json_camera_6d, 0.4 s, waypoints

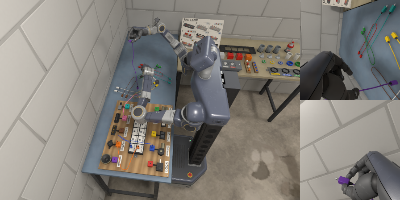R -124 -386 1222, -46 84 -28, -87 -49 -6, 3, tips 17 33 124, 16 58 125, 6 45 63, -10 43 56, -22 42 51. L -57 -200 1482, -54 25 81, -48 69 -53, 19, tips 15 -24 124, 15 -70 126, 6 -44 74, -10 -40 66, -22 -39 60. Base. Camera 1289, 0 -61 -79
{"right": {"position": [-0.124, -0.386, 1.222], "rotation": [0.191, -0.218, -0.957, -0.868, -0.493, -0.061], "gripper": 0.003, "thumb": [0.017, 0.033, 0.124], "index": [0.016, 0.058, 0.125], "middle": [0.006, 0.045, 0.063], "ring": [-0.010, 0.043, 0.056], "little": [-0.022, 0.042, 0.051]}, "left": {"position": [-0.057, -0.200, 1.482], "rotation": [0.691, 0.676, 0.256, -0.482, 0.694, -0.534], "gripper": 0.019, "thumb": [0.015, -0.024, 0.124], "index": [0.015, -0.070, 0.126], "middle": [0.006, -0.044, 0.074], "ring": [-0.010, -0.040, 0.066], "little": [-0.022, -0.039, 0.060]}, "base": [0.000, 0.000, 0.000]}

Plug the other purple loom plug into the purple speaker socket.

{"right": {"position": [-0.125, -0.386, 1.222], "rotation": [0.191, -0.218, -0.957, -0.868, -0.493, -0.061], "gripper": 0.000, "thumb": [0.017, 0.039, 0.122], "index": [0.017, 0.051, 0.123], "middle": [0.006, 0.045, 0.063], "ring": [-0.010, 0.043, 0.056], "little": [-0.021, 0.041, 0.052]}, "left": {"position": [-0.057, -0.200, 1.482], "rotation": [0.691, 0.676, 0.256, -0.482, 0.695, -0.534], "gripper": 0.019, "thumb": [0.016, -0.023, 0.124], "index": [0.015, -0.071, 0.126], "middle": [0.006, -0.044, 0.074], "ring": [-0.010, -0.040, 0.065], "little": [-0.021, -0.039, 0.060]}, "base": [0.000, 0.000, 0.000]}
